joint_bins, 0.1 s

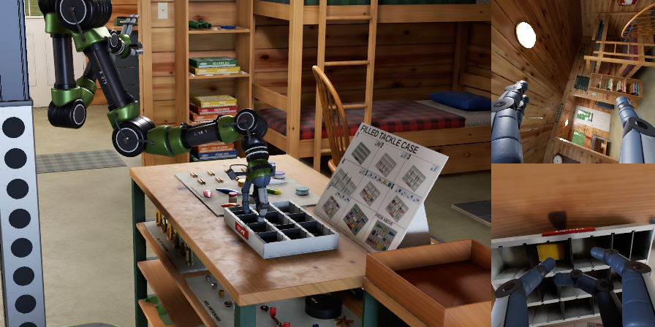R joints 39 17 90 -27 -84 -131, 456 -573 70, -1 9 -100, 0 100 9, 26, tips 0 -35 146, 12 34 147, -12 -18 124. L joints 48 -6 143 0 -70 0, 410 586 433, 64 71 29, 19 22 -96, 126, tips 0 75 145, 12 -74 147, -12 -74 147. Torso joints 685. Base. Camera -250 -2331 718, 35 90 -26, 93 -36 1

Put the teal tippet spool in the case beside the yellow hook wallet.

128 128 128 128 128 128 51 128 128 128 128 128 128 128 128 127 128 128 128 128 128 128 255 128 128 128 128 128 128 128 128 128 128 128 128 128
